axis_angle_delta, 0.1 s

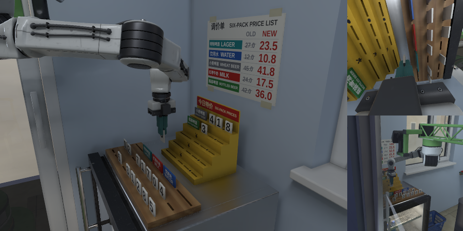R 802 93 145, 0 0 -100, -100 -6 0, 4. Base. Camera 490 -752 492, 37 88 -30, 92 -40 -1

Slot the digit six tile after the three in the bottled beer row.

position: 4.6 -2.6 1.6; rotation: -0.42 -0.90 -0.11 0.2; gripper: 0.0
base: 0.0 0.0 0.0
